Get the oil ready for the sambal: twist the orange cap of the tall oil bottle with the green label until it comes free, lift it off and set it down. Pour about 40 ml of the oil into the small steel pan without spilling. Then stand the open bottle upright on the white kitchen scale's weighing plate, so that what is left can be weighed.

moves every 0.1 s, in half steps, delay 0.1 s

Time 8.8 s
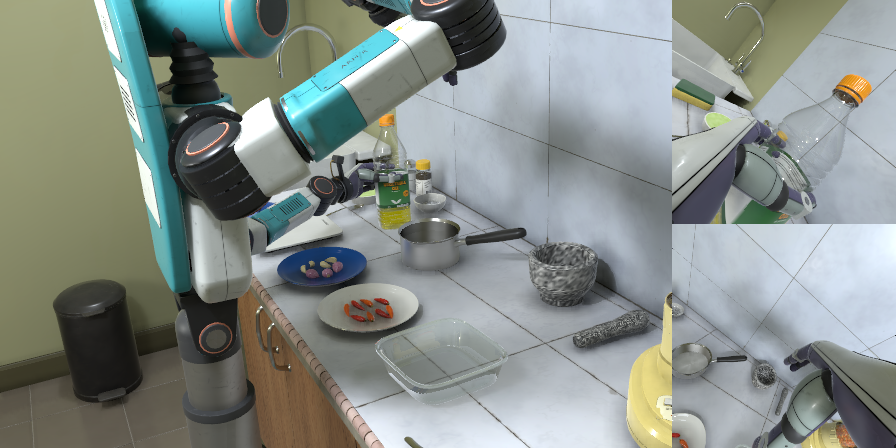C521 R532569596500600500593500536093t515490622i524603619m506605623r491532579l482532571e537531509 L524650719599511510509503400067t524494625i520409622m503414624r483418623l471399599e431647624

Le475488522
Le481490516
Le484492514
Le488492512
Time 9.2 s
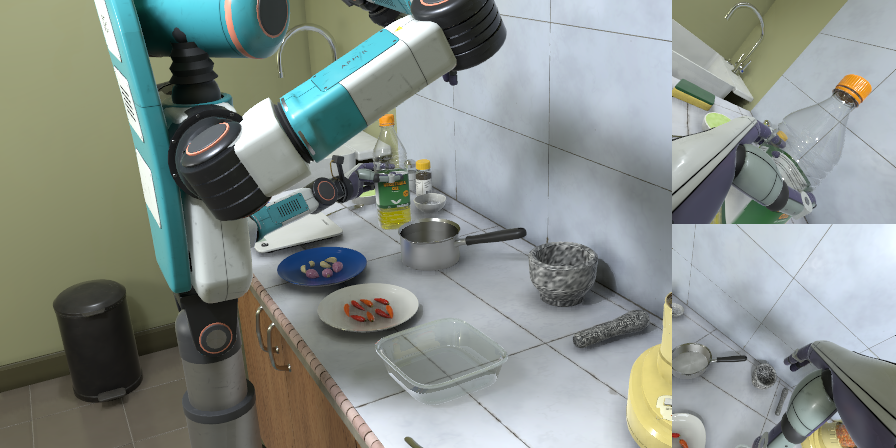C521 R532569596500600500593500536093t515490622i524603619m506605623r491532579l482532571e537531509 L523650719599511510509503400067t524494625i520409622m503414624r483418623l471399599e425644629

Le492494509
Le493494507
Rt500501500m500499500 Le493496507
R501502498503502499500t500505500i500496501m500496500 L499480497e493498503
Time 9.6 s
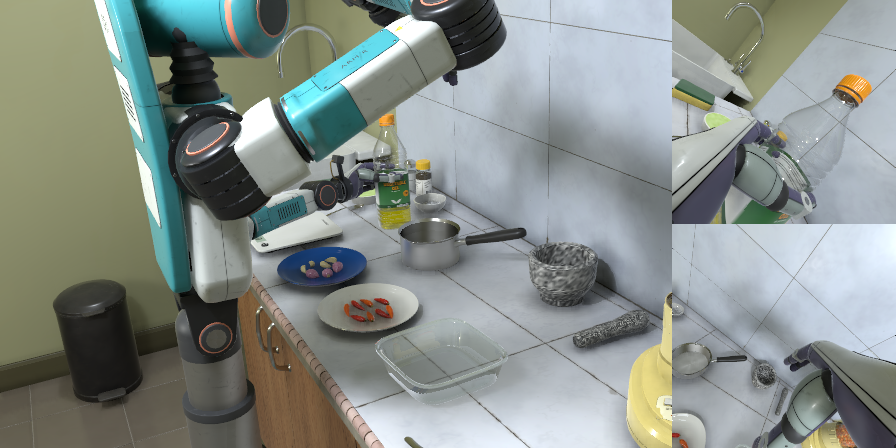C521 R532569596500600500593500536093t515490622i524603619m506605623r491532579l482532571e537531509 L524650719599511510509503400067t524494625i520409622m503414624r483418623l471399599e423643632

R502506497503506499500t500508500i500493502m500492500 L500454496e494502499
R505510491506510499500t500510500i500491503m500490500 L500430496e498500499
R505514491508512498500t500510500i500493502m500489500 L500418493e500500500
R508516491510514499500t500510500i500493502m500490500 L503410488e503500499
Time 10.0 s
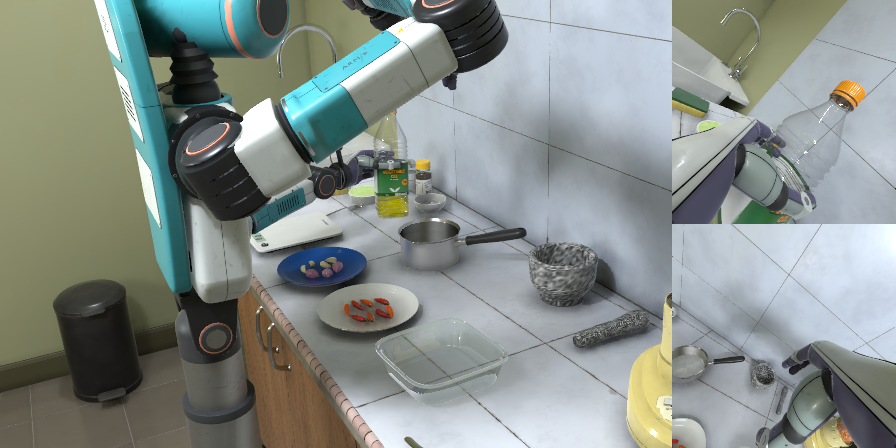C521 R533571596501600503595498531081t515499622i524595622m506596623r491532579l482532571e537532509 L524639719599511510509503400068t524495625i521408622m504415624r482419623l470399599e422643632

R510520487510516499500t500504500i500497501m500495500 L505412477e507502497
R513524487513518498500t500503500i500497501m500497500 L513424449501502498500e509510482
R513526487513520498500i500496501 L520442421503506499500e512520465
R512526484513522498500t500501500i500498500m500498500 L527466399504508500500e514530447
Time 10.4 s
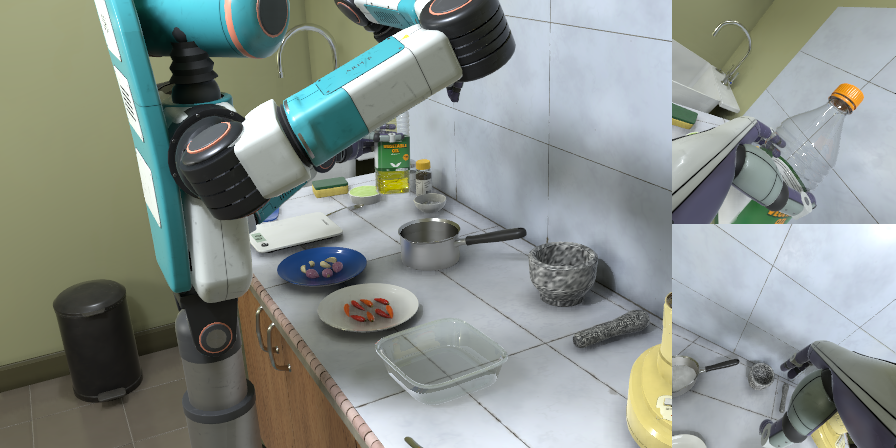C521 R536576594503599512598495518068t515506622i524590623m506589623r491532579l482532571e539535506 L526622710599511509508504400068t524495625i521408622m504415624r482419623l470399599e423644630

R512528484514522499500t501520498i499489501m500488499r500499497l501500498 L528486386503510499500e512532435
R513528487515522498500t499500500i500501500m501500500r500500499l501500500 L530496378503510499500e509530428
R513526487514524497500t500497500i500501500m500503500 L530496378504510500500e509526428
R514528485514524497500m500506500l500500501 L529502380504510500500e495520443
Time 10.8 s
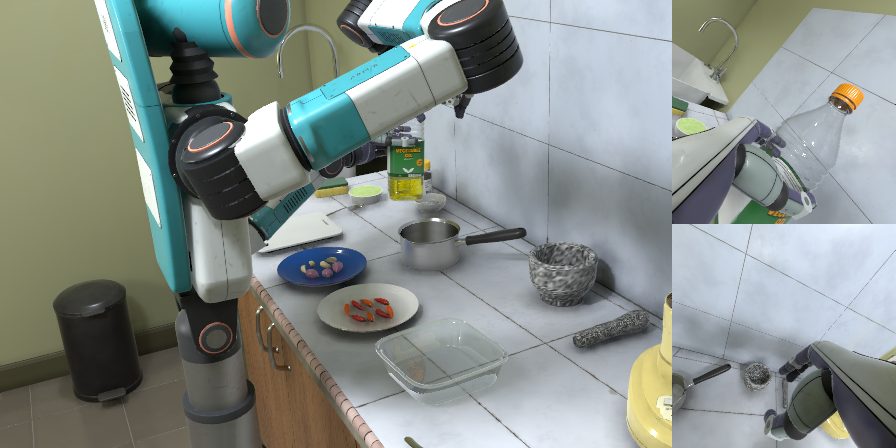C521 R539582591507597522600493500055t515514622i523585623m506584623r491531578l482532570e541538504 L532619685599511502502506400068t524495625i521408622m504415624r482419623l470399599e426650616

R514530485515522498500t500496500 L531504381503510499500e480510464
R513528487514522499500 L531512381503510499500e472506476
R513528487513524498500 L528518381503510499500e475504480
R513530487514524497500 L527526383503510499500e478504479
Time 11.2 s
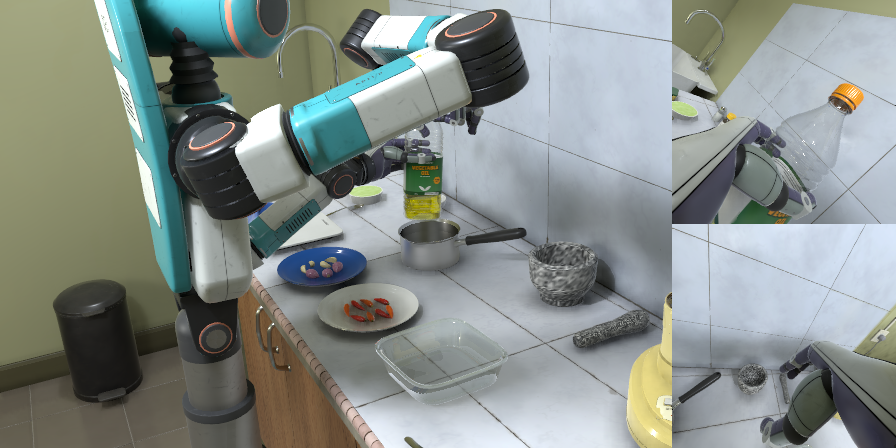C521 R543588588513594531598493481065t515508622i524587623m506588623r491532578l482532570e542543502 L539621658599511496495509401068t524495625i521408622m504415624r482419623l470399599e424654605

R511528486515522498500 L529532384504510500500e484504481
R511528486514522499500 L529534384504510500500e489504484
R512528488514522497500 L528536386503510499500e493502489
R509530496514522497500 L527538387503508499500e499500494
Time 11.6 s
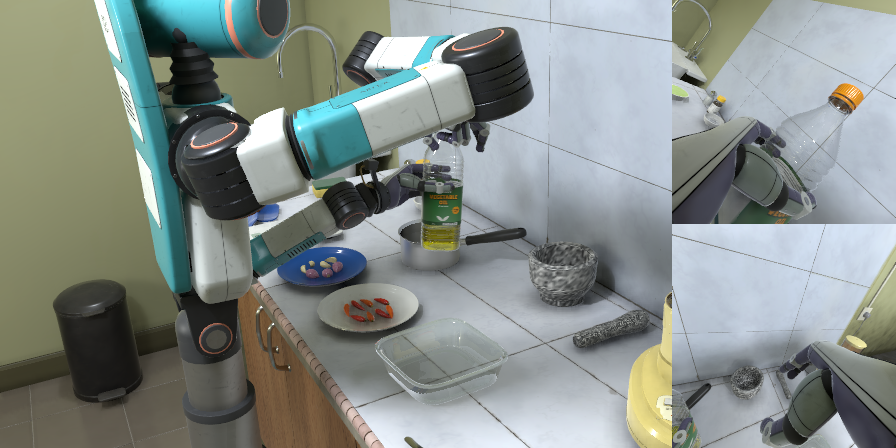C521 R546595586520590539593495464065t515508622i524587623m506588623r491532578l482532570e544548502 L546628631599511490488512401068t524495625i521408622m504415624r482419623l470399599e420655600

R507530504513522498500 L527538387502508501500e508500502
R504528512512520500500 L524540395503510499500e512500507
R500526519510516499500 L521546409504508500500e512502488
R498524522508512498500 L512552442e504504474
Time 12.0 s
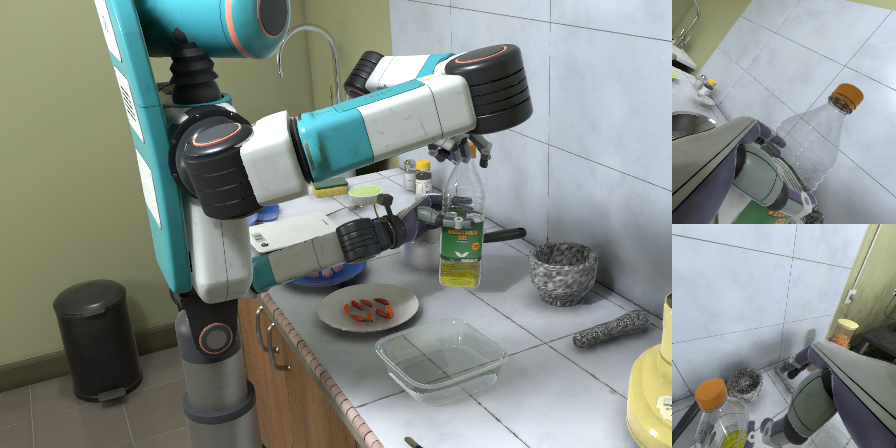C521 R548601587528586543586498449065t515508622i524587623m506588623r491532578l482532570e545553505 L552638607598511484483514403068t524495625i521408622m504415624r482419623l470399599e422655599

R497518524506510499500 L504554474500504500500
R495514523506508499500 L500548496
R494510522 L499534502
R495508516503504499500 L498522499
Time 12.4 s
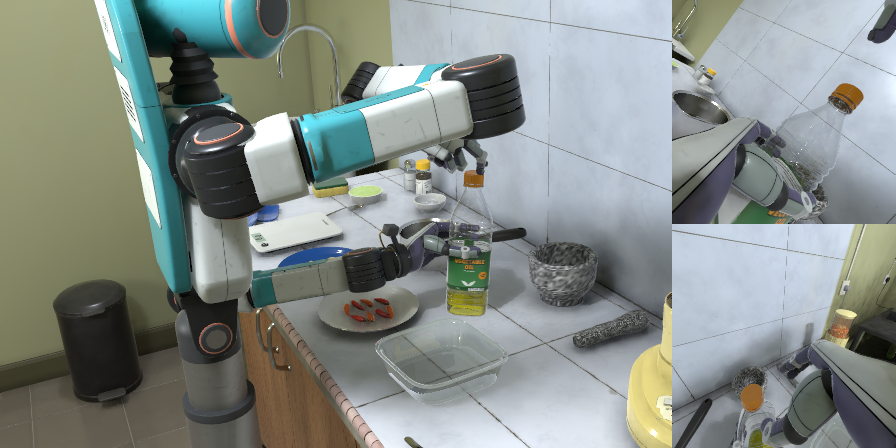C521 R547605593532583545582499443065t515508622i524587623m506588623r491532578l482532570e544557512 L553648602598511482481515403068t525494625i521408622m504415624r482420623l470399599e422656594

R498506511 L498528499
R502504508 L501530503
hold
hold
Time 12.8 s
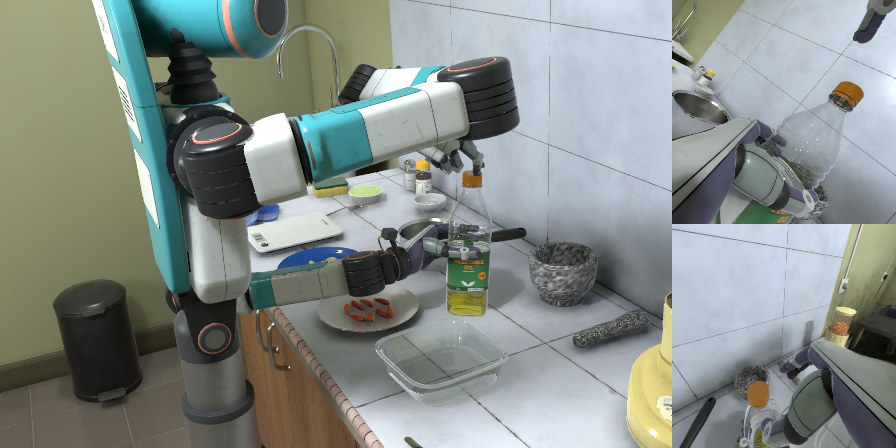C521 R546606595533583545581500442065t515508622i524587623m506588623r491532578l482532570e544558516 L553649602598510482481516403067t528494625i523408622m505415624r483420623l471398598e422656593

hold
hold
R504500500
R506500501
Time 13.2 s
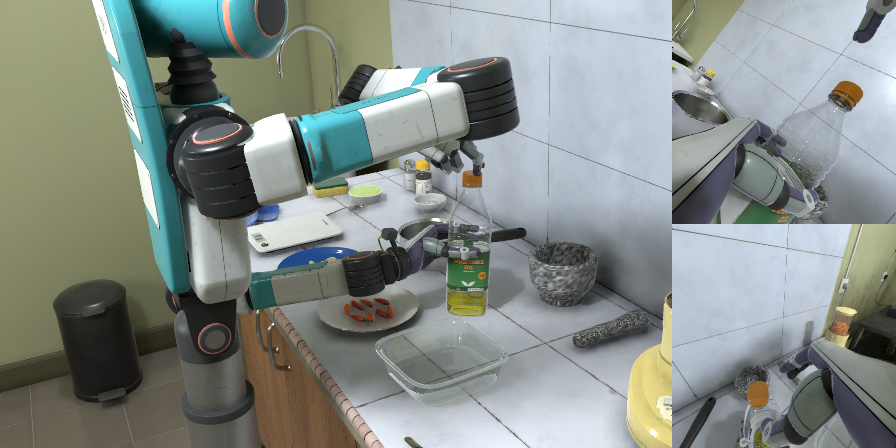C521 R546606595533583545581500442065t515508622i524587623m506588623r491532578l482532570e544559516 L553649602598510482481517403067t528494625i523408622m505415624r483420623l471398598e422656593

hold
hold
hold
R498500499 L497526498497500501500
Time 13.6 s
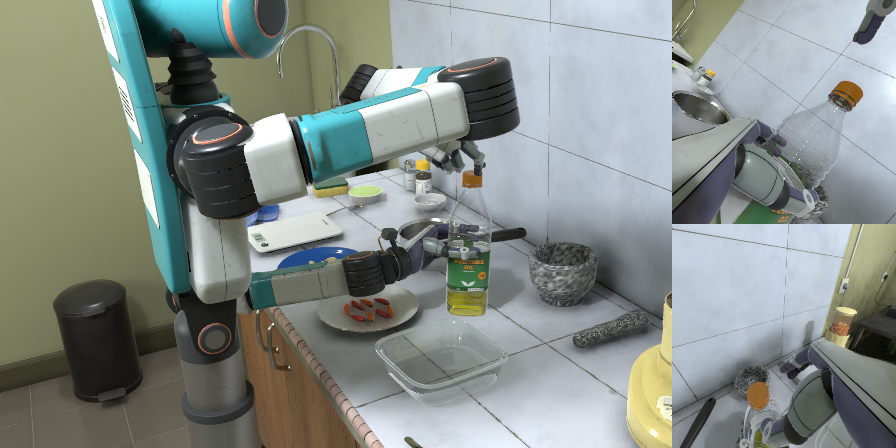C521 R547606595533583545581500442065t515508622i524587623m506588623r491532578l482532570e544559515 L553649602598510482481517403067t528494625i523408622m505415624r483420623l471398598e422656593

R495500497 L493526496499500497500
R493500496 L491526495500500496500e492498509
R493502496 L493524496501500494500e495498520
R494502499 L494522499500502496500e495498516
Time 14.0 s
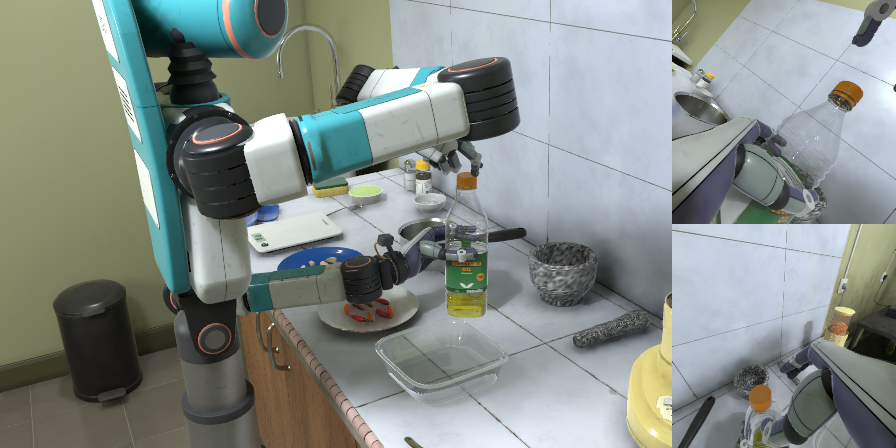C521 R545606594533583546581500442065t515508622i524587623m506588623r491532578l482532570e544559515 L551649601598506483482521404067t528494625i523408622m505415624r483420623l471398598e420655594

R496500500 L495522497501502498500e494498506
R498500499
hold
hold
